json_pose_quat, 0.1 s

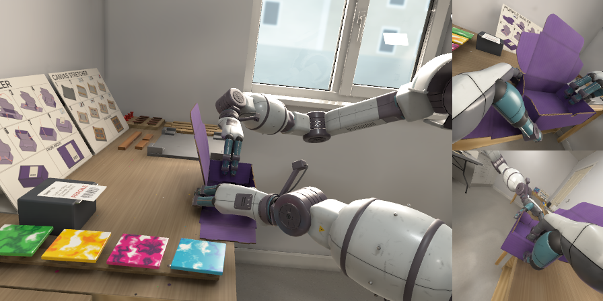R 756 -105 883, 2 29 -96, 1 96 29, 15, tips 21 48 149, 30 83 157, 5 84 157. L 756 99 865, 6 -85 -53, -100 -2 -8, 119, tips 20 17 150, 30 -143 146, 6 -136 152. Base. Camera 798 867 1227, -2 -96 -28, -99 -1 10
{"right": {"position": [0.756, -0.105, 0.883], "rotation": [0.008, 0.008, 0.989, 0.149], "gripper": 0.015, "thumb": [0.021, 0.048, 0.149], "index": [0.030, 0.083, 0.157], "middle": [0.005, 0.084, 0.157]}, "left": {"position": [0.756, 0.099, 0.865], "rotation": [0.314, 0.610, -0.626, 0.371], "gripper": 0.119, "thumb": [0.020, 0.017, 0.150], "index": [0.030, -0.143, 0.146], "middle": [0.006, -0.136, 0.152]}, "base": [0.000, 0.000, 0.000]}

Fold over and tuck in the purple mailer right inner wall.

{"right": {"position": [0.755, -0.101, 0.875], "rotation": [0.008, 0.003, 0.997, 0.075], "gripper": 0.000, "thumb": [0.022, 0.054, 0.147], "index": [0.030, 0.080, 0.156], "middle": [0.005, 0.083, 0.157]}, "left": {"position": [0.756, 0.096, 0.864], "rotation": [0.317, 0.609, -0.626, 0.370], "thumb": [0.020, 0.013, 0.151], "index": [0.030, -0.140, 0.147], "middle": [0.006, -0.131, 0.153]}}
